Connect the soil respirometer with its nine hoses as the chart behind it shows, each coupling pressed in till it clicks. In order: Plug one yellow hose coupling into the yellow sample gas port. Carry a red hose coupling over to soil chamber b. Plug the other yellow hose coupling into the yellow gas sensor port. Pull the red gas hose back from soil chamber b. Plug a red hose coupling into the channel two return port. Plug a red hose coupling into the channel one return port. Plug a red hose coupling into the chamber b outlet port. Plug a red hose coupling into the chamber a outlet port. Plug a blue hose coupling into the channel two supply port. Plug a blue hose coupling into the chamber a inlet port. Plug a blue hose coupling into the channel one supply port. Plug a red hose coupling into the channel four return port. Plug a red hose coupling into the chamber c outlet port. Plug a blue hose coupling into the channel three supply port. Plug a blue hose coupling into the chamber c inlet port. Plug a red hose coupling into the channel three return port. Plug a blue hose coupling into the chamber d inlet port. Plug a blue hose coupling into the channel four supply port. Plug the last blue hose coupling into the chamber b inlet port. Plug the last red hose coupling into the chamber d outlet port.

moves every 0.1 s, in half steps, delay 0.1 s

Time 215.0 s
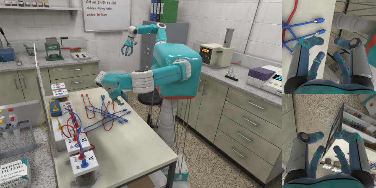C526 R469603660471596498509501400034t500476624i524500623m500524623r476500623e546550698 L476638502547577542493455589034t500524623i524500623m500477623r477500623e502578433

L501526522
L501512510500498500500
hold
L502498500
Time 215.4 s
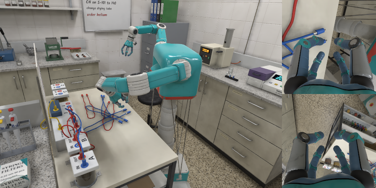C526 R469602660471596498509501400034t500476624i524500623m500524623r476500623e546551698 L476644506548576543492455589034t500524623i524500623m500477623r477500623e500580435

hold
L502498502
L503508508
L506522515
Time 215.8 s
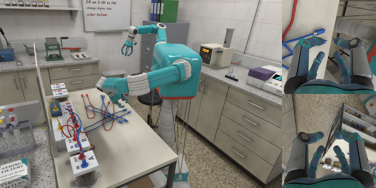C526 R469602660471596498509501400034t500476624i524500623m500524623r476500623e546551698 L476644507548577543492455589034t500524623i524500623m500477623r477500623e500580435

L509536521500498502500
L511544523502496502500
L510544519
L508540513500496500500
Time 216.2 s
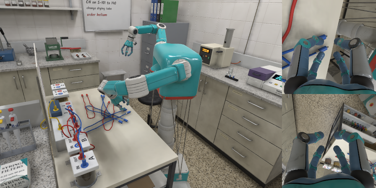C526 R469602660471596498509501400034t500476624i524500623m500524623r476500623e546551698 L478652511547576544491454588034t500524623i524500623m500477623r477500623e499586437

L505532509
L504524503
L502512502
Lm500498501
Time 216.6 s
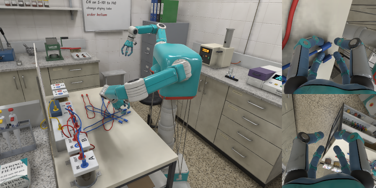C526 R469602660471596498509501400034t500476624i524500623m500524623r476500623e546551698 L479658512546577545490454588031t500524623i522500622m500479622r477500623e498589438

Lt500495500i497500501m500502501r505500500
hold
Lt500495500i497500501m500502501
Lt500495500i497500501m500502501r505500500
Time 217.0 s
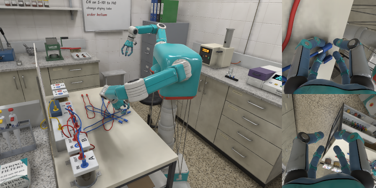C526 R469603660471596498509501400034t500476624i524500623m500524623r476500623e546551698 L478659512546577545490454588024t500520623i518500622m500482622r480500623e498589438

Lt500495500i502500501m500497501r505500500
Lt500495500r505500500
Lt500495500r505500500
Lt500495500r505500500
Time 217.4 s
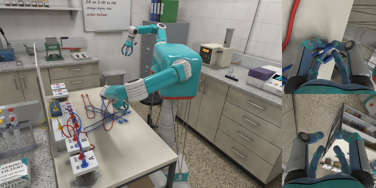C526 R469602660471596498509501400034t500476624i524500623m500524623r476500623e546551698 L478659512546577545490454588018t500514623i517500623m500483622r485500623e498589438

Lt500495500r505500500
Lt500495500r505500500
Lt500495500r506500500
Lt500499499i501500500m500498501r502500499
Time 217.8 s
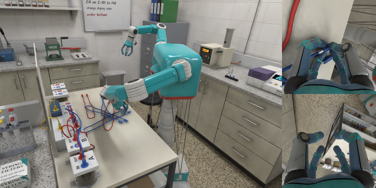C526 R469602660471596498509501400034t500476624i524500623m500524623r476500623e546551698 L478659513546577545490454588013t500509624i517500622m500483622r490500624e498589438

L504502500t500485490i479500489m500519490r522500485
Lt500473476i463500470m500536472r537500464
Lt500467466i457500454m500542456r542500446
Lt500469469m500541457
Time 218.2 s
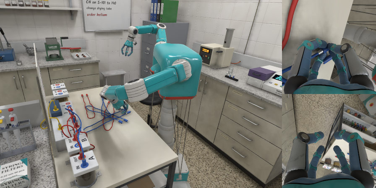C526 R469602660471596498509501400034t500476624i524500623m500524623r476500623e546551698 L479659513546576545490454588006t500504621i514500621m500485621r493500622e498589438

Lt500471471i459500457m500540458r540500449
Lt500472472i460500458r539500450
hold
hold
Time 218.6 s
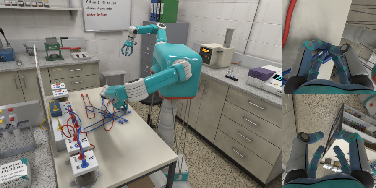C526 R469602660471596498509500400034t500476624i524500623m500524623r476500623e546551698 L479658513546576545490454588004t500503619i513500621m500485621r494500621e498589438

L500494496
L500478496
L503452496498502502500
L507430491499502506500t500476478i464499467m500537466r536500460e514448480
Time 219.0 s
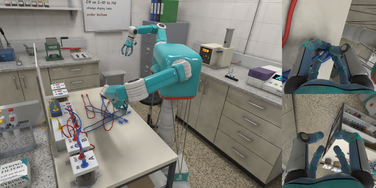C526 R469603660471596498509501400034t500476624i524500623m500524623r476500623e546551698 L479656512546576545490454588004t500502619i513500621m500485621r494500621e499586436

L514420480498504516500t500480484i469499475m500532474r532500469
L520418467495508525500i469499475
L528416452492512533500i469499475
L533416444489514540500i469499475
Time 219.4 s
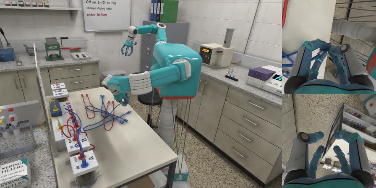C526 R469602660471596498509501400034t500476624i524500623m500524623r476500623e546550698 L482639507537583541500456590004t500502619i513500621m500485621r494500621e507572428

L535420441487516544500i469499475
L531428444485518544500i469499475
L521440443485518542500i469499475
L509448442483518540500i469499475
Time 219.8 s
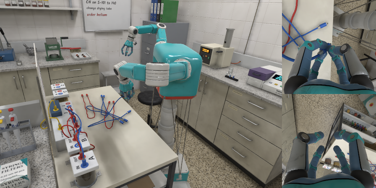C526 R469602660471596498509500400034t500476624i524500623m500524623r476500623e546550698 L487624494512595530524468592004t500502619i513500621m500485621r494500621e526559419

L495454442481518541500i469499476m499533474
L483462442481518541500i469499476m499533474
L471470441479518539500i469499475m499533473
L458478439477518539500i469499475m499533473
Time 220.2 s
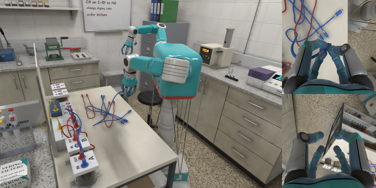C526 R469602660471596498509500400034t500476624i524500623m500524623r476500623e546550698 L484615481485597518543490590004t500502619i514500621m500485621r494500621e540555415

L441484433474518537500i469499475m499533473
L428486426474516537500i469499475m499533473
L415486418474516537500i469499475m499533473
L410486410474516535500t500477480i465499470m499536468r535500463e510502499
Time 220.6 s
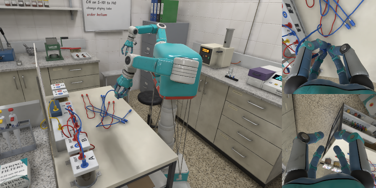C526 R469602660471596498509501400034t500476624i524500623m500524623r476500623e546550698 L470612466460591505553519583004t500502619i514500621m500485621r494500621e545556413

L408486407475512529500t500475476i462499464m499539462r538500457
L410484410481508523500t500473472i460499458m499541456r539500450
L420488421488506514500i460499458m499541456
L433490434495502509500i460499459m499541457
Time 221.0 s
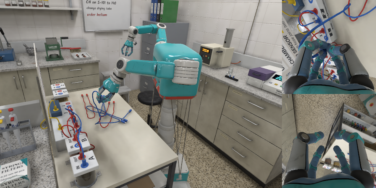C526 R469602660471596498509501400034t500476624i524500623m500524623r476500623e546551698 L449609447443582496554541573003t500502619i513500621m500485621r494500621e543557414

L454490453499500504500t500474475i462499463m499539460r538500455
L473492473t500478481i466498472m499535469r535500465
L489496489t500481484i469498476m499533473r532500469
Li469498476m499533473
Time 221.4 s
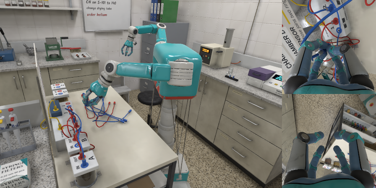C526 R469602660471596498509501400034t500476624i524500623m500524623r476500623e546551698 L440608438441581495554544572004t500502619i513500621m500485621r494500621e539558414

Li469498476m498533473
L502496500i469498476m498533473
Li469498476m498533473
Li469498476m498533473
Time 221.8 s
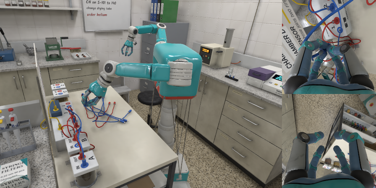C526 R469602660471596498509501400034t500476624i524500623m500524623r476500623e546551698 L440608438441580495553544572004t500502619i513500621m500485621r494500621e539558414

Li469498476m498533473
L500504500i469498476m498533473
L498516500i469498476m498533473
L496534499i469497476m498533473
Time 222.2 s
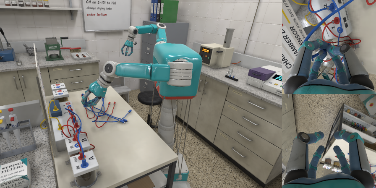C526 R469602660471596498509501400034t500476624i524500623m500524623r476500623e546551698 L440610438441580495553544572004t500502619i513500621m500485621r494500621e539559414

L493550495i469497476m498533473
L491558493i469497476m498533473
L489556495i469497476m498533473
L487548494i469497476m498533473e480514502
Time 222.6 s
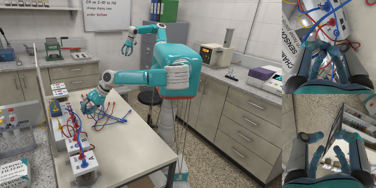C526 R469602660471596498509501400034t500476624i524500623m500524623r476500623e546551698 L437622437441580495553544572004t500502619i513500621m500485621r494500621e536563414

L485540492i469497476m498533472e478510505
L483532490i469497476m498533472
L480528488i469497476m498533472
L480524486i469497476m498533472
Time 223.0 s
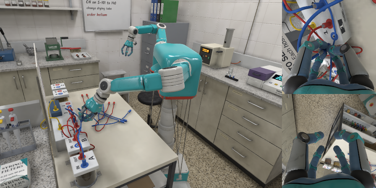C526 R469602660471596498509501400034t500476624i524500623m500524623r476500623e546551698 L433630435441580495553544572004t500502619i513500621m500485621r494500621e531565415

L480520488i469497476m498533472
L487512492i469497476m498533472
L494502497i469497476m498533472
Li469497476m497533472
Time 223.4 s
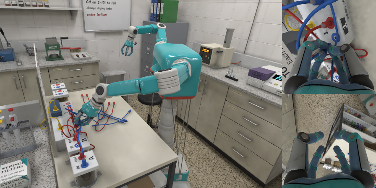C526 R469602660471596498509501400034t500476624i524500623m500524623r476500623e546551698 L430633433441580495553544572004t500502619i513500621m500485621r494500621e529567416

Li469497476m497533472
Li469497476m497533472
Li469497476m497533472
L500498500i469496476m497533472
L498506500502496498500i469496476m497533472
L494514503503494494500i469496476m497533472
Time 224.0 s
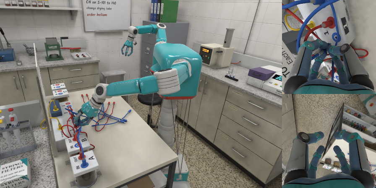C526 R469602660471596498509501400034t500476624i524500623m500524623r476500623e546551698 L430634433441581495553543573004t500502619i513500621m500485621r494500621e528568416

L491518505503496492500i469496476m497533472
L491518505503496494500i469496476m497533472
L496516502i469496476m497533472
L502514500i468500473m500532475
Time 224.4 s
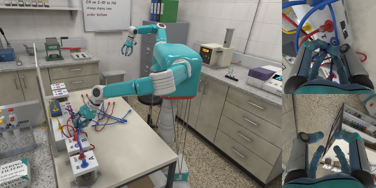C526 R469602660471596498509501400034t500476624i524500623m500524623r476500623e546551698 L428638434445583495552539576004t500502619i513500621m500485621r494500621e524570417

L510508501
L519502506
L525498509
L529496509
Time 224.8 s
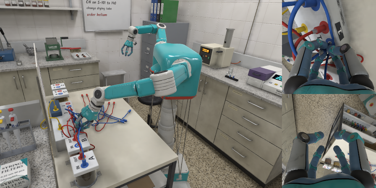C526 R469602660471596498509501400034t500476624i524500623m500524623r476500623e546551698 L431640435445583495552539576004t500502619i513500621m500485621r494500621e526570416

L531496510
L529496510
L519496506
L504492500
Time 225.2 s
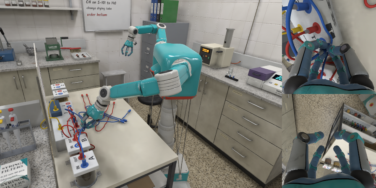C526 R469602660471596498509501400034t500476624i524500623m500524623r476500623e546551698 L437639436445583494552540576004t500502619i513500621m500485621r494500621e530569415

L494484499
L487478496
L481478490
L476482487
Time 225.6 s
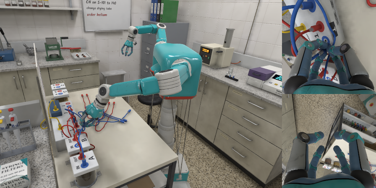C526 R469602660471596498509501400034t500476624i524500623m500524623r476500623e546551698 L434636435445583495552539576004t500502619i513500621m500485621r494500621e529568415

L474486487
L476488487
L485492492
hold
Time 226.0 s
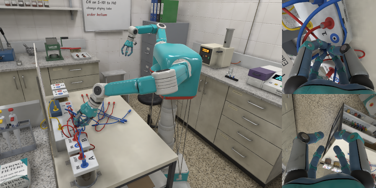C526 R469602660471596498509501400034t500476624i524500623m500524623r476500623e546551698 L429634433445583495552539576004t500502619i513500621m500485621r494500621e526568416

hold
hold
L502504504
L503510508500498498500
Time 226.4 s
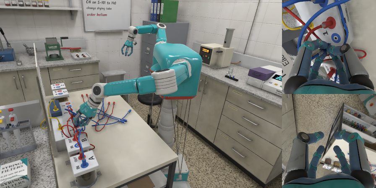C526 R469602660471596498509501400034t500476624i524500623m500524623r476500623e546551698 L429634433445583495552539576004t500502619i513500621m500485621r494500621e526568416

L503516510502498498500
L503518508
L503516506
L500512502
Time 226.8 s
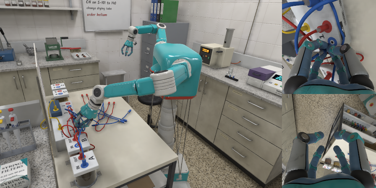C526 R469602660471596498509501400034t500476624i524500623m500524623r476500623e546551698 L430638435446584495552538576004t500502619i513500621m500485621r494500621e525570417

L500508496
L497508494
L500508496502500498500
L500510498503500496500
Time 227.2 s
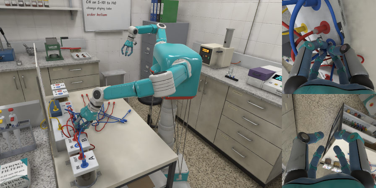C526 R469602660471596498509501400034t500476624i524500623m500524623r476500623e546551698 L429640434446584495552538577004t500502619i513500621m500485621r494500621e524571417

L500518498503500496500t500478480i465500468m500536469r535500463
L500526498503500496500t500475476i462500462m500539463r538500456
L502534498503500494500t500473473i460500457m500541458r539500451
L500540498503500494500e487510506
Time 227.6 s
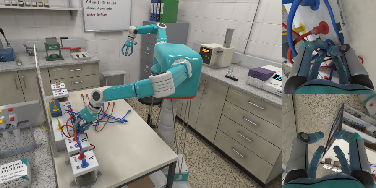C526 R470602661471596498509500400034t500476624i524500623m500524623r476500623e546551698 L429642434447585497553535577003t500502619i513500621m500485621r494500621e523572417

L500540498503500494500
L500530498
L502520500498500496500
L502510502496500500500
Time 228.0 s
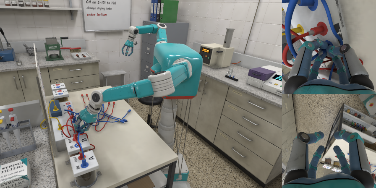C526 R469603661471596498509500400034t500476624i524500623m500524623r476500623e546550698 L429643434448585497553535577003t500502619i513500621m500485621r494500621e523572418

L502506502496500502500
L502502502496500502500
L502502502496500502500
hold
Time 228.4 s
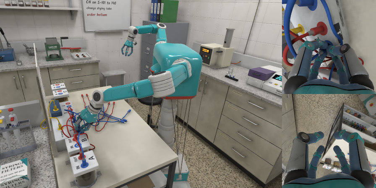C526 R469602660471596498509501400034t500476624i524500623m500524623r476500623e546550698 L429643434446584495552538577003t500502619i513500621m500485621r494500621e524571417

hold
L502496500
L502492500m500540459r539500452
Lt500483484i467500472m500533473r531500469
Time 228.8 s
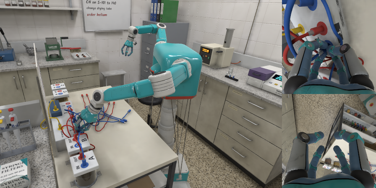C526 R469602660471596498509501400034t500476624i524500623m500524623r476500623e546550698 L429642434446584495552538576003t500502619i513500621m500485621r494500621e524571417

L502492500500500500500t500503498i489500493m500513493r507500492
Lt500520504i508500502m500494502r485500502
Lt500521505i511500502m500491502r481500502
Li512500502m500491502r480500503
